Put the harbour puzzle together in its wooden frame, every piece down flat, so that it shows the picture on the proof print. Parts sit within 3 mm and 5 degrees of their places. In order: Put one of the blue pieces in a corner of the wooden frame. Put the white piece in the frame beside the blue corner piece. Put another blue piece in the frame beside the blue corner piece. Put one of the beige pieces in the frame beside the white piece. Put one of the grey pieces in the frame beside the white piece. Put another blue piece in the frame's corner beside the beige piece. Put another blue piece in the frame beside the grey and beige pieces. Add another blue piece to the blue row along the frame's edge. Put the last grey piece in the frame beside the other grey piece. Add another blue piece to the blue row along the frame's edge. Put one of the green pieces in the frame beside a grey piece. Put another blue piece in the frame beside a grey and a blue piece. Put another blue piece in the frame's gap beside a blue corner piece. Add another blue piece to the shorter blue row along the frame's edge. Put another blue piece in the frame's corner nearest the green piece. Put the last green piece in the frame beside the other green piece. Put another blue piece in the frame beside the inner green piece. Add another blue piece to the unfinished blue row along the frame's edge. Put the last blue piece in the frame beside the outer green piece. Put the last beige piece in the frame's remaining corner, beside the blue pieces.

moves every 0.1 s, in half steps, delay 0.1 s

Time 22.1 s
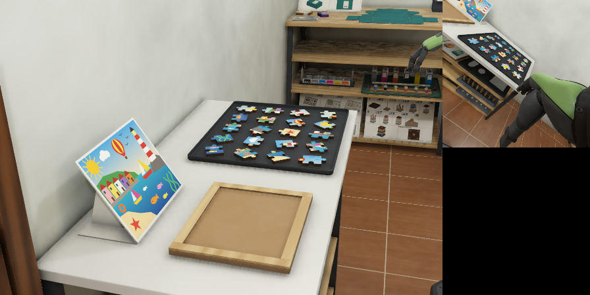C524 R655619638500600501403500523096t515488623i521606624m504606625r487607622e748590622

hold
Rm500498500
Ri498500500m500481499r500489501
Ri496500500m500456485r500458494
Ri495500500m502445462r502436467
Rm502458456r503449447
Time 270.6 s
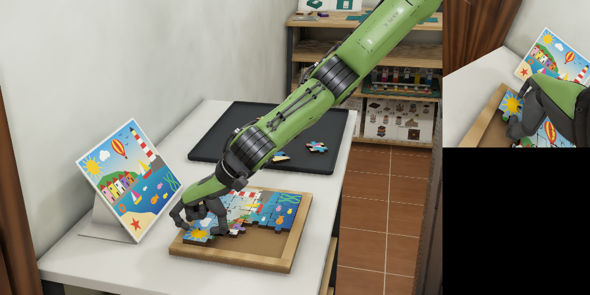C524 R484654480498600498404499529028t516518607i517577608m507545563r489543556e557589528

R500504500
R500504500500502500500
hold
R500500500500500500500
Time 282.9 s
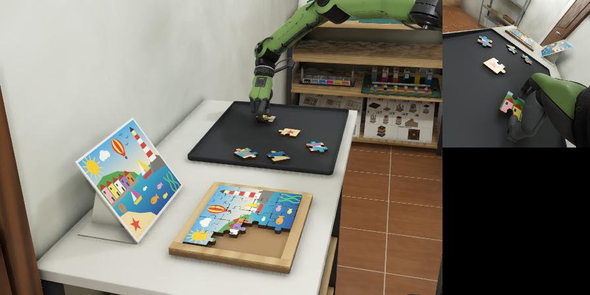C524 R528656649502600499467500406028t517518607i516576608m507545563r490543555e578566640

R501484498e500486500
R502474501e500474500
R502472501e500474500
R503484499e500484500
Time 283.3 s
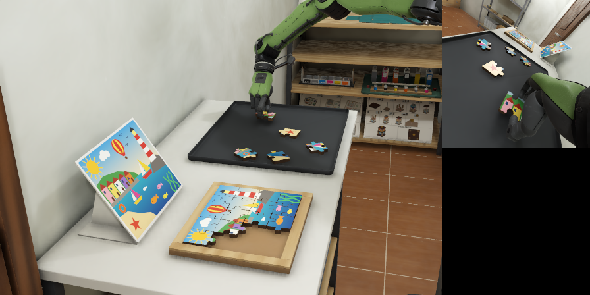C524 R528652649502600499467500406028t517518607i516576608m507545563r490543555e578561640

R501496498
hold
hold
hold
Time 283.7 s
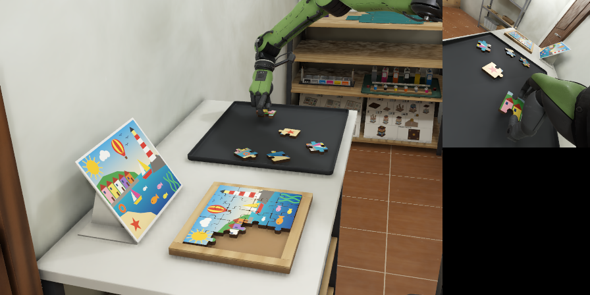C524 R528651649502600499467500406028t517518607i516576608m507545563r490543555e579561640

R475494481500504500500
R449488460500510500500
R432480444497516501500
R423478434497520501500
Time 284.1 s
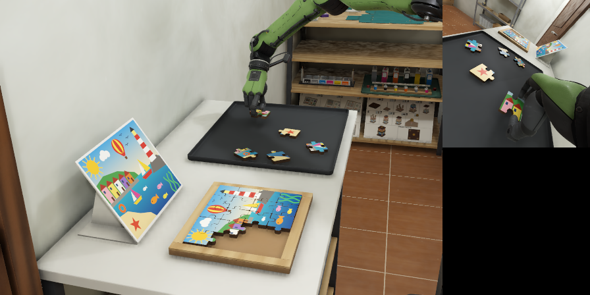C524 R519649641502600498460499408028t517518607i516576608m507545563r490543555e575559638

R421484423499526502500
R424494411497534503500
R427498403495540507500
R432498403495542511500
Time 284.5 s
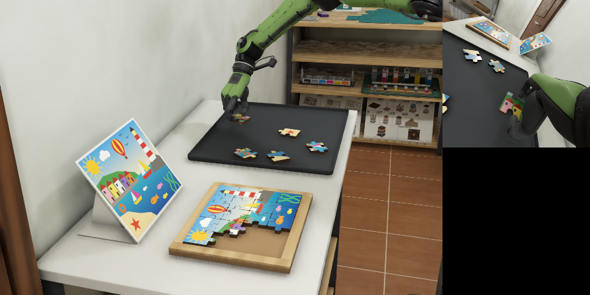C524 R502647622499600496439496421028t517518607i516576608m507545563r490543555e570554635

R445498408495544513500
R458496418494544515500
R471498428493542517500
R484498438495542517500
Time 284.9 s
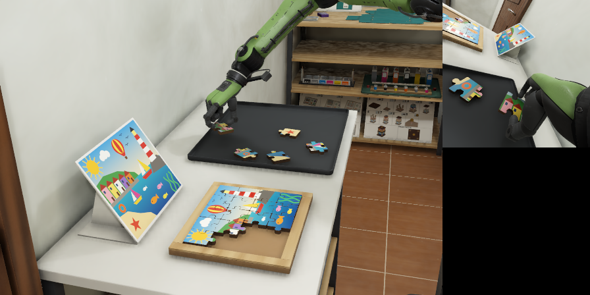C524 R492646604487599495418487444028t517518607i516576608m507545563r490543555e570554634

R496498446495542517500
R507496455492542519500
R517494464493544517500
R521494474494544515500
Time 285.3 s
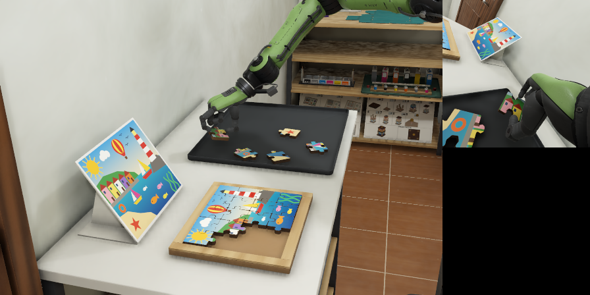C524 R492645594474596497407474475028t517518607i516576608m507545563r490543555e575561638

R519496486492548514500
R513498495493554512500
R503500499494556509500
R494500500495556502500
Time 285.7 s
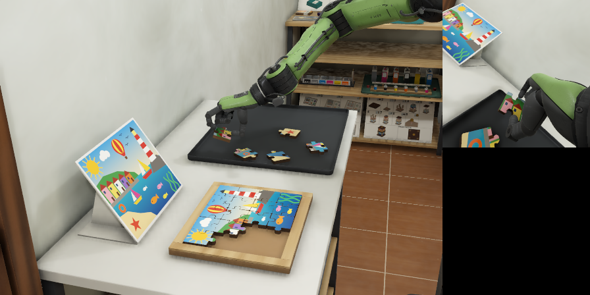C524 R495645593465594504407465514028t517518607i516576608m507545563r490543555e585584637

R485500494493556495500
R480500490489556489500
R473502487488554482500
R470502488488550478500
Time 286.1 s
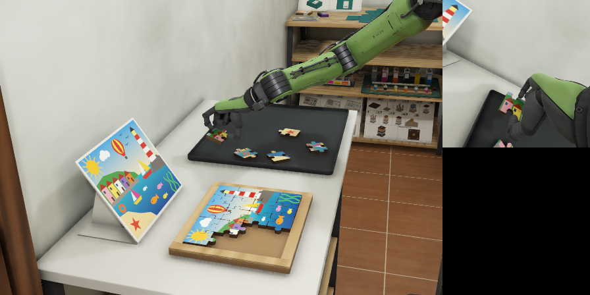C524 R491646590476597509419475553028t517518607i516576608m507545563r490543555e583606618

R472502489488544478500
R478502491488538478500
R485502490489530478500
R492500488492520482500
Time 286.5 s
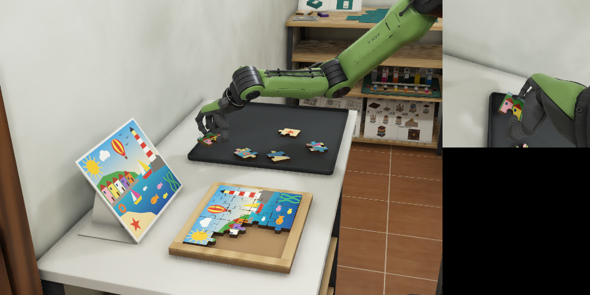C524 R487647587496600504436494576028t517518607i516576608m507545563r490543555e571610600

R497498492496510490500
hold
hold
hold
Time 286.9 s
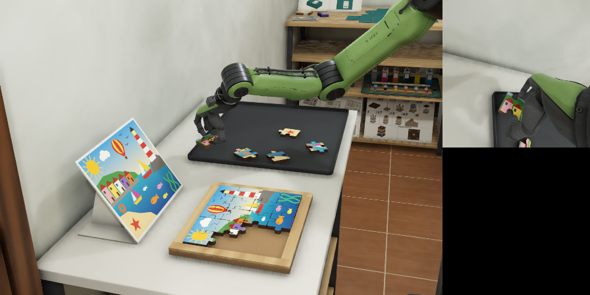C524 R487647586500600502439498579028t517518607i516576608m507545563r490543555e569610596

R500500500
B500500503
B500500512
B500500525
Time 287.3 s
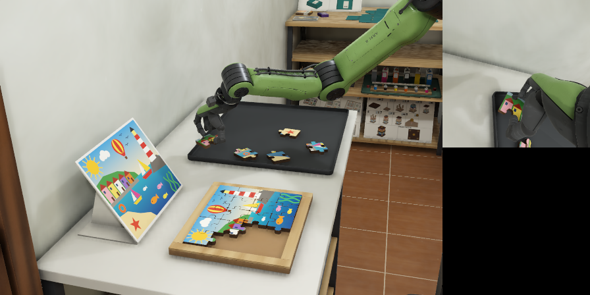C524 R486647583500600502438498578028t517518607i516576608m507545563r490543555e568610595

B500500538
R500500496 B500500550
B500500560
R501498498 B500500567
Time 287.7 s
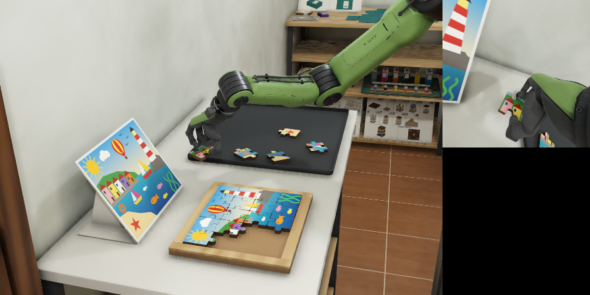C524 R482647557500600502427499568028t517518607i516576608m507545563r490543555e562610581

B500500571
B500500574
B500500574
B500500572
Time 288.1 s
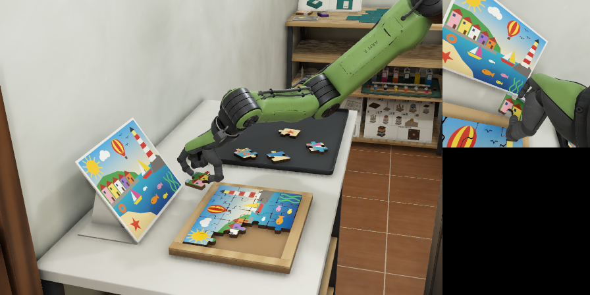C524 R484647517500600502414498551028t517518607i516576608m507545563r490543555e556610558

B500500568
B500500560
B500500551
B500500540
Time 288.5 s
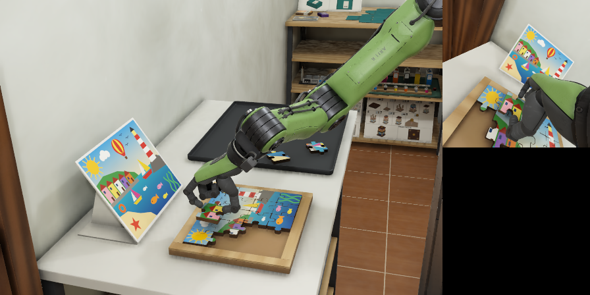C524 R492647484499600502406498534028t517518607i516576608m507545563r490543555e555610537

B500500528
R499500502 B500500514
hold
R499500502
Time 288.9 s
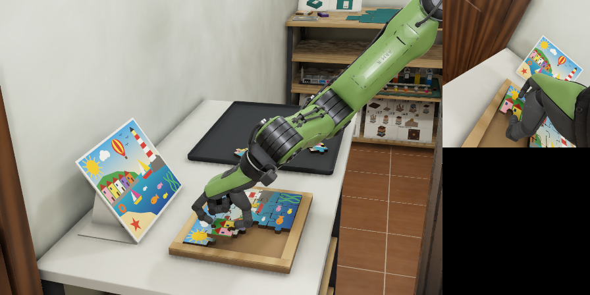C524 R496647475499600502404498528028t517518607i516576608m507545563r490543555e556610532

hold
hold
hold
R501514503497498503500
R500526504493496506500
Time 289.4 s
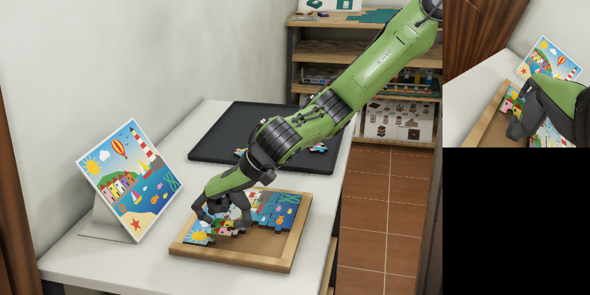C524 R495647475499600502404498529028t517518607i516576608m507545563r490543555e556610532

R500524504
R499518502
R501512498498500499500
R501508498
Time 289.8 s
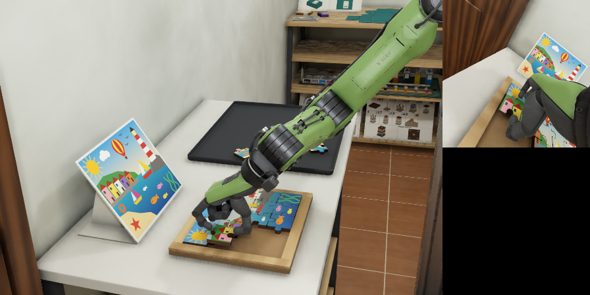C524 R495652476496600499404497527028t517518607i516576608m507545563r490543555e557611535

R500506500
R500504500
R500504500
R500504500
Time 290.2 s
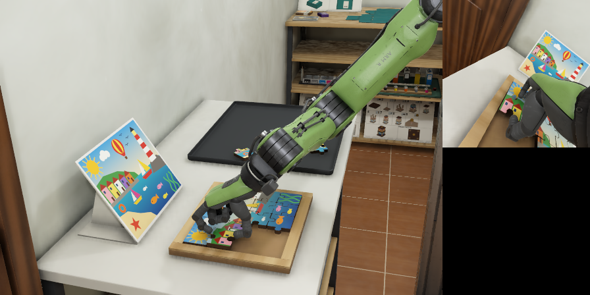C524 R495653476497600499404497527028t517518607i516576608m507545563r490543555e558612535

R500502500498502499500
R500500500498504499500
hold
R500500500
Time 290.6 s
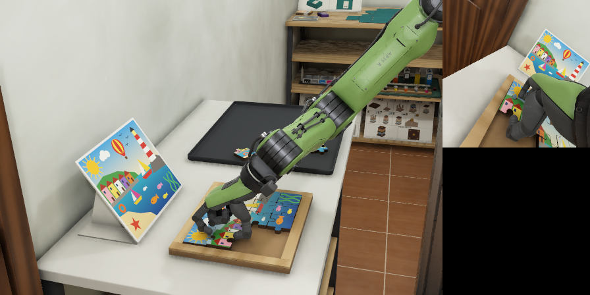C524 R495654476497600498404497529028t517518607i516576608m507545563r490543555e558612535

hold
R500502500
hold
R500504500
hold
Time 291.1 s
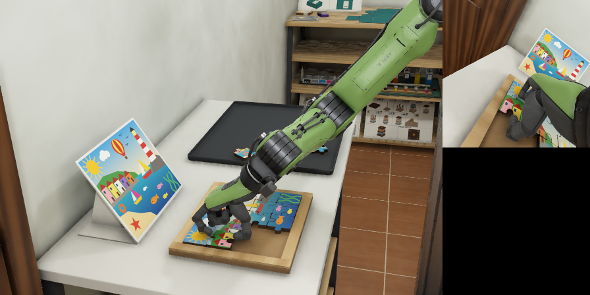C524 R495654476497600498404498529028t517518607i516576608m507545563r490543555e558612535

hold
hold
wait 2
R501498498
hold
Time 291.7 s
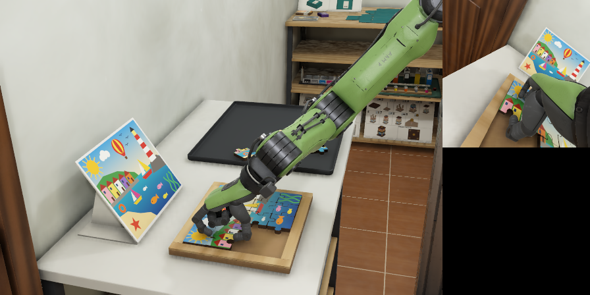C524 R495655476497600498404498529028t517518607i516576608m507545563r490543555e558612535

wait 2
Rt500504499i501495499
Rt501500500i500499500
Rt500498500i500502500
Rt499498501
Rt499498501m500500501r500500501
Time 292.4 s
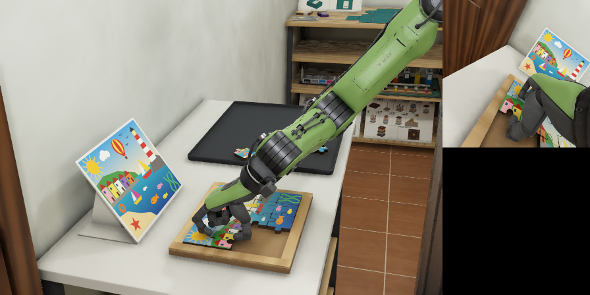C524 R495654476497600498404498529029t517517607i516577608m507545563r490543555e558612535

Rm500499505r500498505
Rt500499500m500498507r500499505
Rm500498508r500499505
Rm500500506r500499505
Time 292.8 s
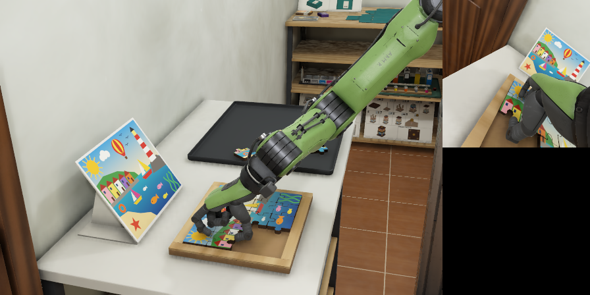C524 R495654476497600498404498529031t516515608i516578608m507544567r490542559e558612535

Rr500499505
Rm500500502
R502496501
R502486501e500488500
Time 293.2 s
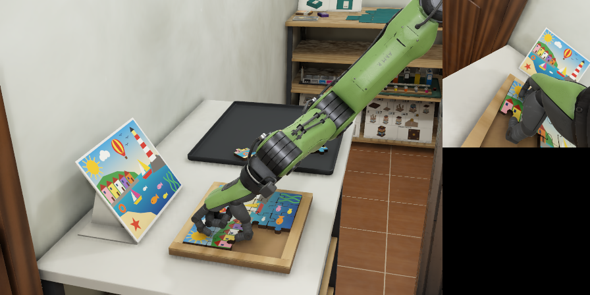C524 R495654476497600498404498529031t516515608i516578608m507544574r490541565e558612535

R500474500r500499501e500472500
R500462500e501462498
R500452500e498458499
R500448500e498456499
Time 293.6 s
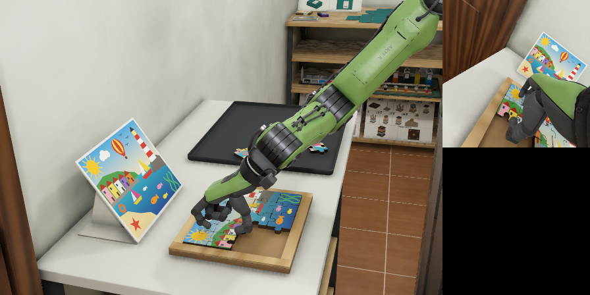C524 R495649476497600498404498529031t516515608i516578608m507543574r490540566e558607535

R500452500e498456499
R502458501e500458500
R501456503e500458500
R500458500e500458500
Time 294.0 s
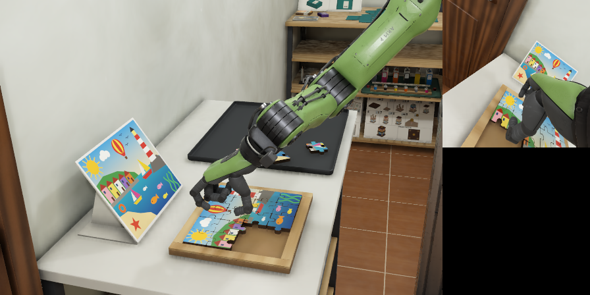C524 R495638476497600498404497529031t516515608i516578608m507543574r490540566e557597535

R500456500e501458498
R502456501e501458498
R500456500e500456500
R500456500e500456500
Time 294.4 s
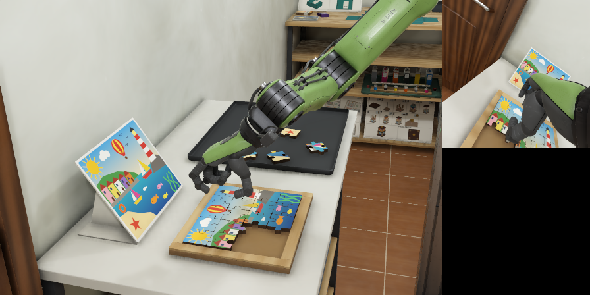C524 R495627476497600498404497529031t516515608i516578608m507543574r490540566e557585535

R500458500e500458500
R500468500e503460499
R502482501e503472499
R502492501
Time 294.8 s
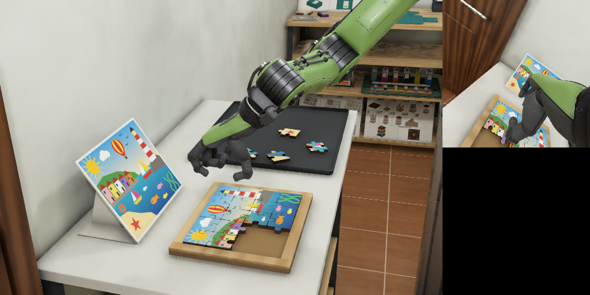C524 R495620476497600498404498529031t516515608i516578608m507543574r490540566e558578535

R500498500
hold
hold
hold
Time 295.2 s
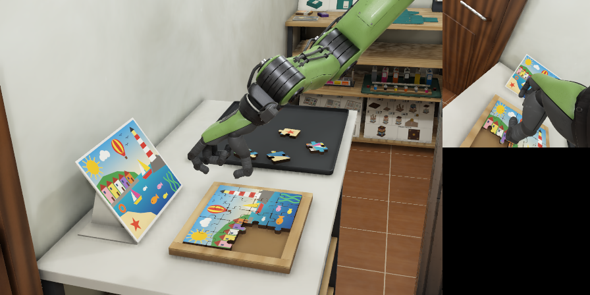C524 R495619476497600498404498529031t516515608i516578608m507543574r490540566e558577535

R520518510503486503500
R540540523506470507500
R559554535506458507500
R571556542506452507500
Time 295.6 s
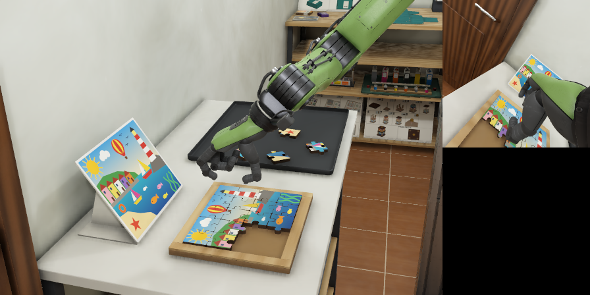C524 R503626480493600500401493509031t516515608i516578608m507543574r490540566e561580547

R584560547507446505500
R592560550506444500500
R597556554505444498500
R599550560504444495500
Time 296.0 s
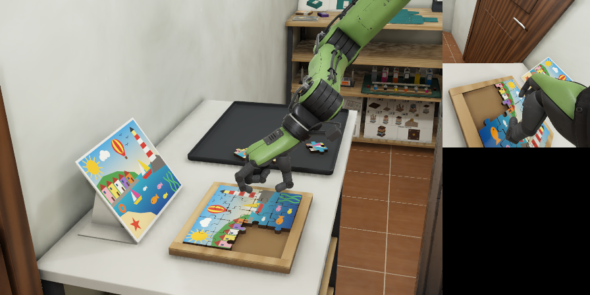C524 R522639492491600502406492467031t516515608i516578608m507543574r490540566e567578571

R600546562503446493500
R600540562501448492500
R592534559500454489500
R582526557500460489500
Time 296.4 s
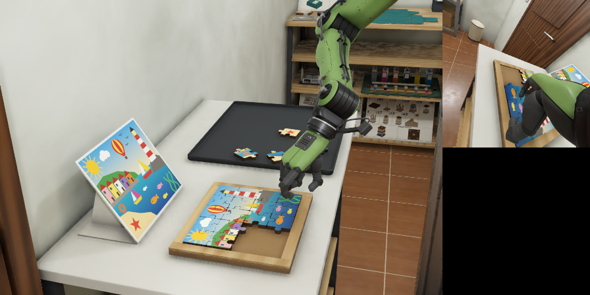C524 R542647505496600501425498434031t516515608i516578608m507543574r490540566e571570589

R567518549501468492500
R550512537500476494500
R528506522500488496500
hold
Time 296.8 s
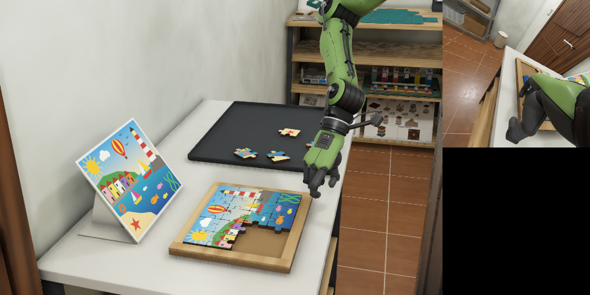C524 R553650513500600501438501421031t516515608i516578608m507543574r490540566e573564596

hold
hold
B500500498
B500500490
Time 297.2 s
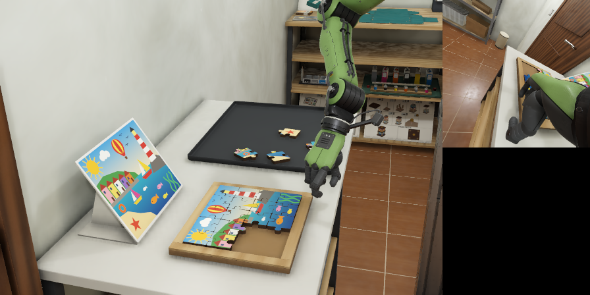C524 R553650513501600501438501421031t516515608i516578608m507543574r490540566e573564596

B500500477
B500500464
R501500503 B500500454
B500500445
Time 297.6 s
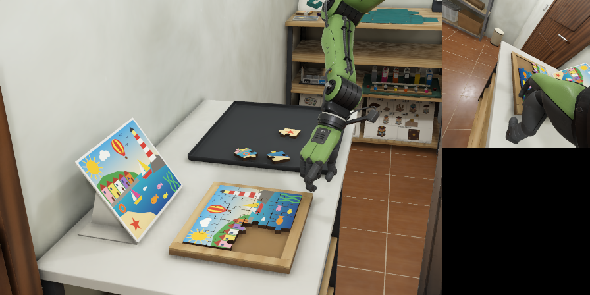C524 R551650524501600501431501428031t516515608i516578608m507543574r490540566e578564605

R499498502 B500500437
B500500431
B500500427
B500500425
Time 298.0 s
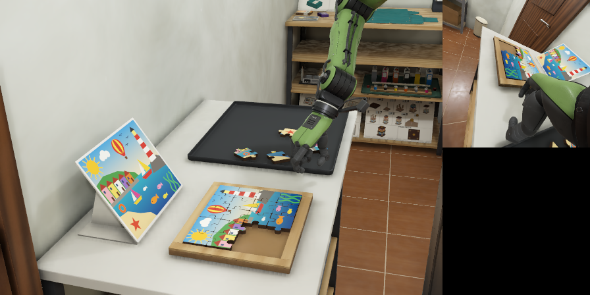C524 R549650545501600501419501441031t516515608i516578608m507543574r490540566e588563617

B500500424
B500500425
B500500428
B500500434
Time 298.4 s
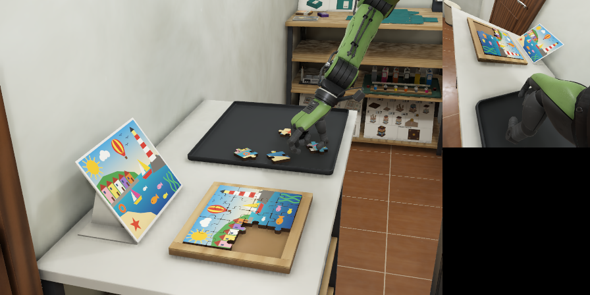C524 R553650574501600500407501464031t516515608i516578608m507543574r490540566e611563635

B500500442
B500500450
B500500460
R501500498 B500500471
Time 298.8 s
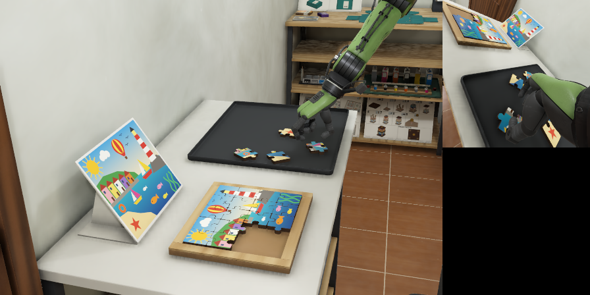C524 R558650589501600500402501478031t516515608i516578608m507543574r490540566e624563641

B500500484
R499500497
hold
hold
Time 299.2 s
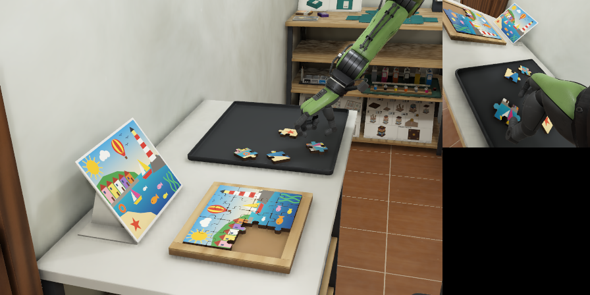C524 R560650593501600500402501482031t516515608i516578608m507543574r490540566e629564643

hold
hold
R504518506500502500500t499498502i499502503
R506534511
R503534508
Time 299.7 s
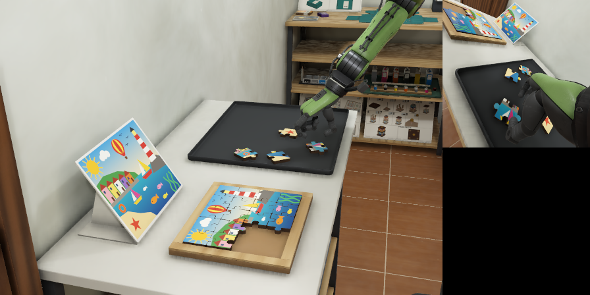C524 R561651594501600500402501482032t516515608i516579608m507543574r490540566e630565642

R501526503
R500516500
R500508500
R500504500
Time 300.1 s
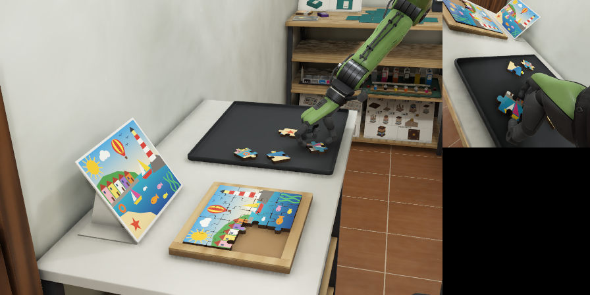C524 R561657595501600500402501483034t515513610i515580611m507543574r490540566e633569638

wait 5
R502500501
hold
hold
hold
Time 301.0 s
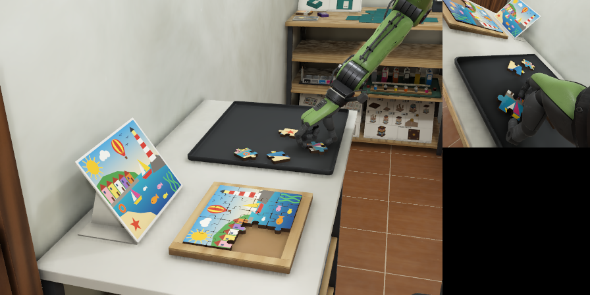C524 R561658595501600500402501483034t515513610i515580611m507543574r490540566e633569638

Rt501505497i501495497
hold
hold
R500500500t501503499i501497499
Rt500503499
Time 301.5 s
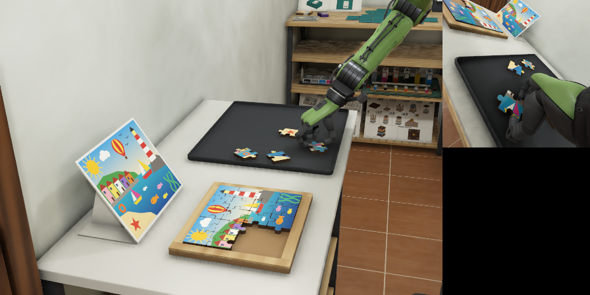C524 R561658595501600500402501483028t516517607i516576608m507543574r490540566e633569638

Rt500505499i500495499m500500498r500501498
Rm500500497r501500497
Rt500506499i500495499m500500497
Ri501494498m500500497r500500497
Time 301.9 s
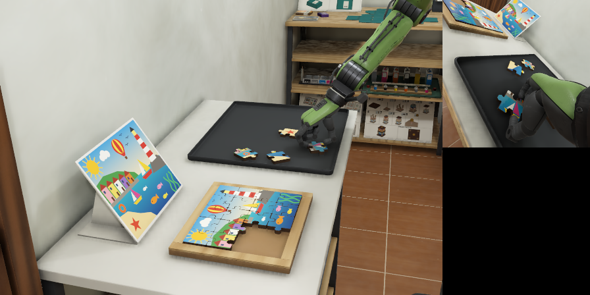C524 R561658595501600500402501483027t516517607i516576608m507543571r490540563e633569638

Rt501507498i501493498m500500497r500500497
hold
R500498500t501509498i501492498m500500497r500500497
R500492500
R500482500i502491497m500500497r500501497
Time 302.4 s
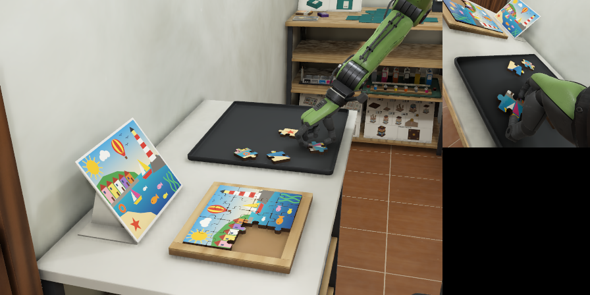C524 R561657595501600500401501483027t517518607i516576608m507543567r490540560e633569639

R500474500
R485470500500506500500i501491497m500500497r500501498
R456470502499518502500
R428472507498532506500
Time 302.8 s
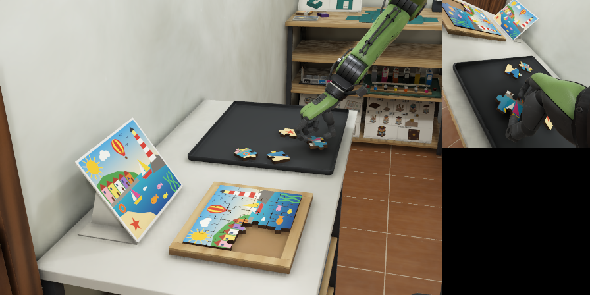C524 R559652595501600500401501486027t517518607i516576608m507543564r490541557e628565642

R410474515500544506500m500501499r500501499
R407480527500554506500
R412490535500558504500
R421496541501560503500
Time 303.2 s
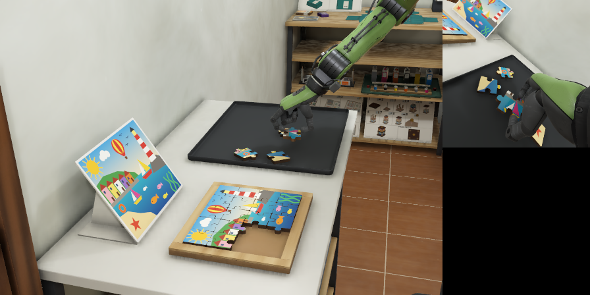C524 R542647599497600499401497516028t517518607i516576608m507544563r490542556e621569638

R429496542501562503500
R437496543500562500500
R445498545500562500500
R454496544501560498500
